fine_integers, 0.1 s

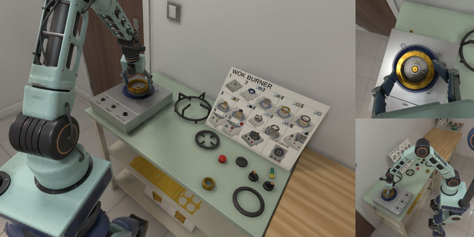R 606 60 119, 29 5 -95, 18 -98 1, 107. Base. Camera -206 -373 739, 71 18 -68, 32 -95 7
60605,6026,11857,-30722,-2803,-4675,10734,0,0,0

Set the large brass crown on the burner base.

60583,6042,11149,-30730,-2784,-4694,9787,-9,-5,-2
